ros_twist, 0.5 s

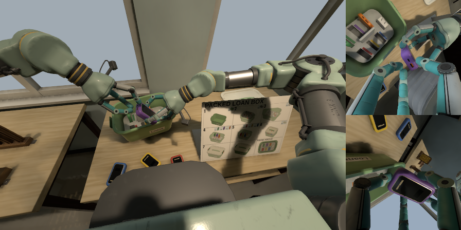R 424 28 1031, -2 83 -55, -2 55 83, 62, tips 0 -35 146, 36 22 146, -34 21 146. L 425 96 1091, 0 -57 -82, 0 -82 57, 23, tips 0 39 146, 9 -5 147, -9 -5 147. Base. Head -9 49. Camera 103 -11 1393, 65 -10 -76, -15 -99 0

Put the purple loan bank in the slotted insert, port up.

right_twist: {linear: {x: 0.000, y: 0.000, z: 0.000}, angular: {x: 0.00, y: 0.00, z: 0.00}}
right_gripper: {position: 0.046}
right_thumb: {thumb_x: 0.000, thumb_y: -0.002, thumb_z: 0.000}
right_index: {index_x: 0.000, index_y: 0.000, index_z: 0.000}
right_middle: {middle_x: 0.001, middle_y: 0.003, middle_z: 0.000}
left_twist: {linear: {x: -0.001, y: -0.031, z: -0.040}, angular: {x: 0.03, y: -0.02, z: 0.04}}
left_gripper: {position: 0.002}
left_thumb: {thumb_x: 0.000, thumb_y: -0.017, thumb_z: 0.001}
left_index: {index_x: -0.010, index_y: 0.006, index_z: 0.000}
left_middle: {middle_x: 0.009, middle_y: 0.006, middle_z: 0.000}
cmd_vel: {linear: {x: 0.000, y: 0.000}, angular: {z: 0.000}}
head: {pan: 0.00, tilt: 0.00}
